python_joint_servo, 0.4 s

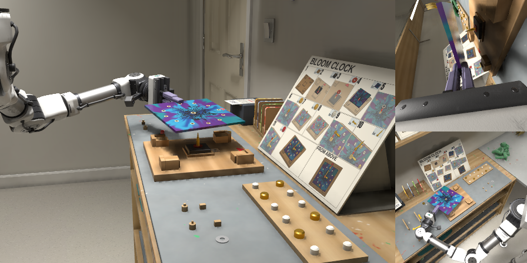R joints -65 62 72 78 39 87 -9, 761 53 950, -2 -99 -12, 3 12 -99, 6. Torso joints 614. Base. Camera 42 -823 1182, 65 71 -27, 74 -67 0
arm.servo_j([-1.136, 1.082, 1.256, 1.359, 0.687, 1.519, -0.151])
arm.gripper.move(0.006)
torso.move(0.614)
base.move(0.000, 0.000, 0.000)

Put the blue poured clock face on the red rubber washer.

arm.servo_j([-0.948, 1.103, 1.269, 1.251, 0.650, 1.669, -0.076])
arm.gripper.move(0.000)
